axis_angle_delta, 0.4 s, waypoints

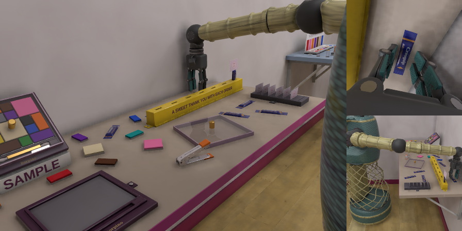R 1011 -95 29, -1 0 -100, 87 49 0, 41. Base. Camera -159 508 388, 87 -35 -35, -40 -92 -5

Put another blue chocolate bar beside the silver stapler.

position: -0.1 -0.1 -1.1; rotation: 0.08 0.23 0.97 0.3; gripper: 2.4
base: 0.0 0.0 0.0
